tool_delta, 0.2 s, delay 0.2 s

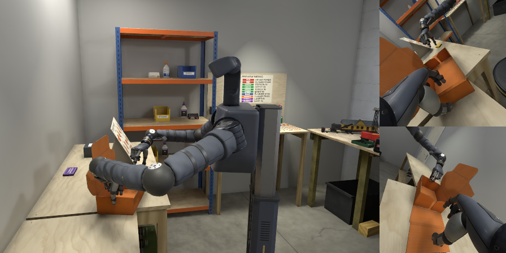R -269 511 1459, -11 89 -43, -36 -44 -82, 49, tips 15 4 123, 15 93 126, 6 43 74, -10 40 66, -21 39 60. L -300 527 1101, 2 99 14, -4 14 -99, 53, tips 15 -13 125, 24 -81 126, 6 -81 126, -10 -40 69, -21 -39 60. Base. Camera 607, 0 20 98, 100 -1 0

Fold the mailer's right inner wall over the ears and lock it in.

R471487504513492517481t500511485i501486486m500500500r500500500l500500500 L505481472489498485503t500502500i500499500m500499500r500500497l500500500
